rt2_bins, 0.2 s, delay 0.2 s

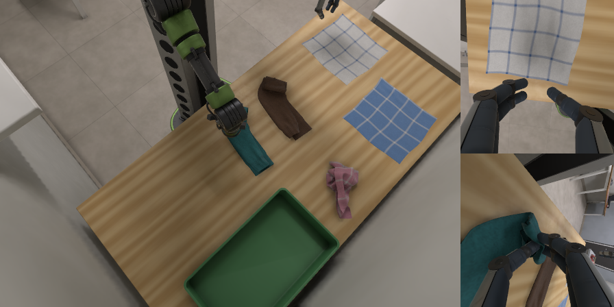R 219 -191 829, -24 70 -67, -21 64 74, 0, tips 0 -4 144, 12 8 147, -12 11 148. L 320 331 904, 21 2 -98, -28 -96 -8, 30, tips 0 24 145, 12 -23 146, -12 -23 146. Base. Camera 441 -624 1750, -16 29 -94, 86 51 1

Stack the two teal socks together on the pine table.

0 128 126 126 141 133 128 255 128 128 128 128 128 128 128 128 128 128 128 128 128 128 128 194 128 128 128 128 128 128 128 128 128 128 128 128
